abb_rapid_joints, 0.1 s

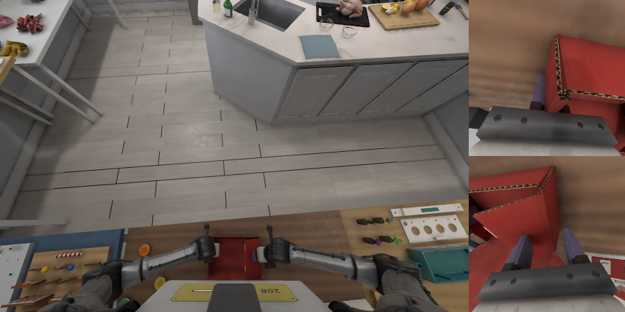R joints 1 44 -81 120 27 -64 73, 51 -120 102, -27 27 -92, 0 -96 -28, 55. L joints -5 32 -74 106 18 -78 71, 56 116 35, -25 0 -97, -1 -100 0, 9. Torso joints 600. Base. Head 0 69. Camera 216 0 923, 36 0 -93, 0 -100 0
T_ROB_R: MoveAbsJ [0.5,44.1,-80.5,120.2,27.3,-64.3,72.6], vmax, fine, tool0;
T_ROB_R: g_MoveTo 54.8;
T_ROB_L: MoveAbsJ [-5.1,32.0,-73.7,105.6,18.1,-77.8,71.1], vmax, fine, tool0;
T_ROB_L: g_MoveTo 9.5;
Set_torso [599.8];
Set_base [0.0,0.0,0.0];
Set_head [0.1,68.7];

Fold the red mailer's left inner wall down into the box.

T_ROB_R: MoveAbsJ [0.5,42.8,-80.7,118.9,26.8,-65.2,72.8], vmax, fine, tool0;
T_ROB_R: g_MoveTo 58.4;
T_ROB_L: MoveAbsJ [-4.8,31.6,-73.7,104.5,19.6,-77.5,70.3], vmax, fine, tool0;
T_ROB_L: g_MoveTo 8.3;
Set_base [0.0,-0.1,0.0];
